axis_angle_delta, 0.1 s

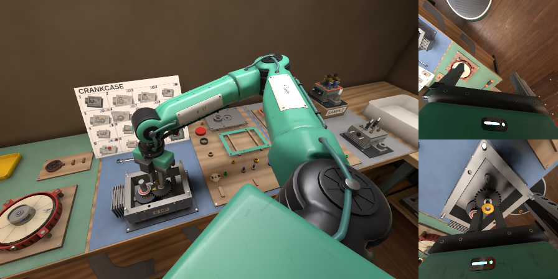R 457 -212 108, -3 11 -99, -95 -32 0, 26. L 465 316 428, 0 0 -100, 0 100 0, 110. Base. Head -49 42. Camera 109 -62 598, 49 -56 -68, -75 -66 0

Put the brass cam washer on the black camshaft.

right position: 0.0 -0.1 -0.6; rotation: -0.46 0.60 0.66 0.7; gripper: 0.0
left position: 0.0 0.0 0.0
base: 0.0 0.0 0.0
head: 0.2 0.0
